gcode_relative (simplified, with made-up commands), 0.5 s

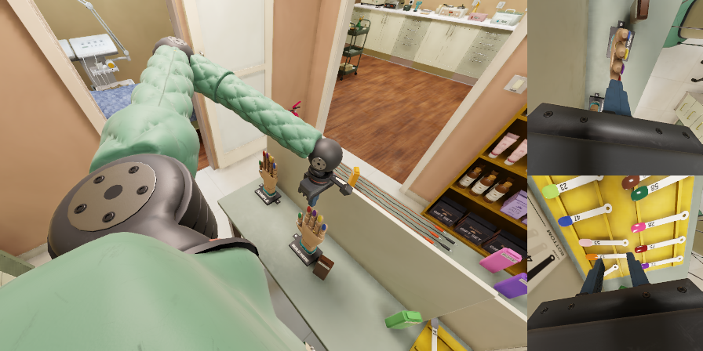R 516 -294 953, 0 0 -100, -100 3 0, 38. L 489 302 1107, 0 0 -100, -100 3 0, 0. Base. Head 53 46. Camera 109 65 1676, 41 55 -72, 80 -60 -1

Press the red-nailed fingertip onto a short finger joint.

T2 G91 G1 X2.6 Y0.0 Z-16.4 A0.0 B0.0 C0.0 S0.2
